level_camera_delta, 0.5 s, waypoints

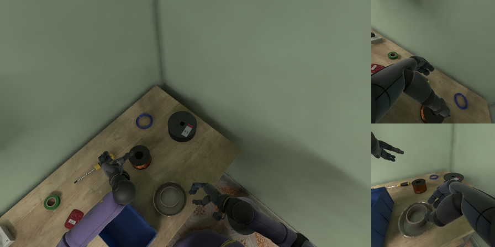R 61 883 131, -69 71 -15, -21 0 98, 18, tips 17 23 106, 26 57 106, 7 57 106. L -232 793 268, 17 55 81, 96 -28 -1, 83, tips 17 11 104, 26 -92 107, 7 -92 107. Camera 1049, 3 89 46, 100 -3 0

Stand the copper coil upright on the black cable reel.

R500500500500500500501t500500500i500500500m500501500 L543624489480505531500
